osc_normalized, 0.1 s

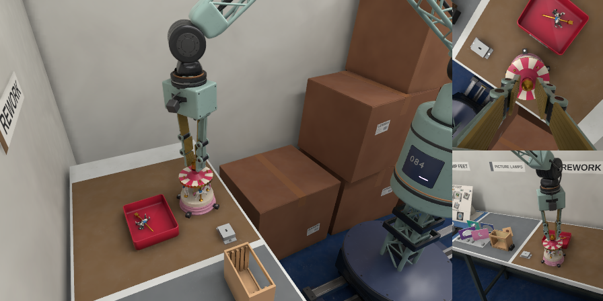R 917 -197 168, 0 0 -100, 48 -88 0, 32. Camera 1135 501 668, -35 -76 -54, -91 42 0

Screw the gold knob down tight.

[0.000, 0.000, 0.000, 0.000, 0.000, 0.247, 0.64]
